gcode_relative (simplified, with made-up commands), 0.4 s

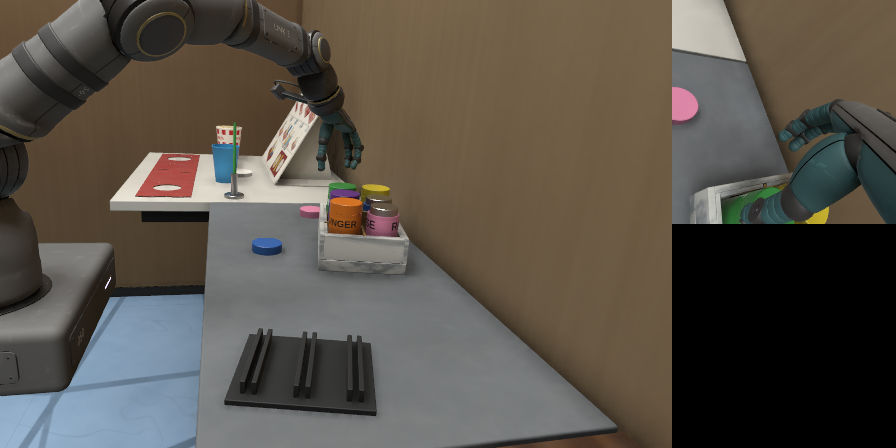R 555 276 138, -1 -1 -100, 84 54 -1, 64, tips 13 1 105, 18 77 105, 3 78 105. Base. Camera 333 -606 293, 24 93 -29, 97 -23 7

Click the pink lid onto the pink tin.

G91 G1 X-10.5 Y77.0 Z-46.4 A0.4 B-0.5 C-13.2 S64.0
